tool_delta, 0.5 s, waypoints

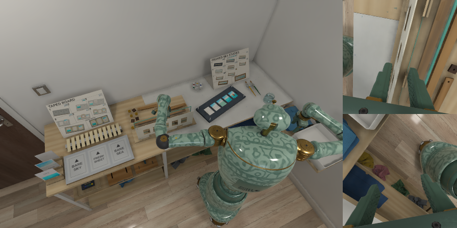R 866 1167 707, 0 100 0, -24 0 -97, 64. L -62 1173 793, -1 100 0, -33 0 94, 26. Base. Camera 1382, -1 82 58, 100 1 0

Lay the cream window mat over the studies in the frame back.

R500500500500500500500 L499500527500500500500 B500500500
